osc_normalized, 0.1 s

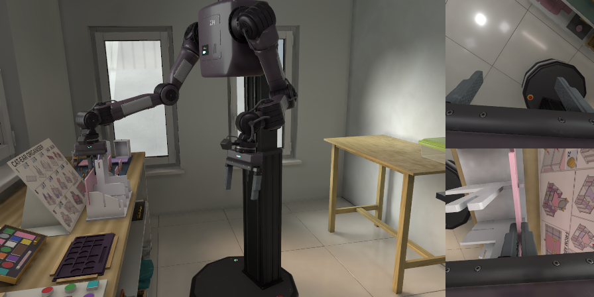R 587 -173 886, 0 0 -100, 94 -34 0, 4. L 245 370 902, 17 3 -99, 17 -99 0, 110. Base. Camera 756 1162 1251, -48 -85 -22, -86 50 -3

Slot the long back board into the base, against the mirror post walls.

[0.001, 0.002, -0.005, 0.000, 0.000, 0.000, 1.00, 0.000, 0.000, 0.000, 0.000, 0.000, 0.000, -1.00, 0.000, 0.000, 0.000]
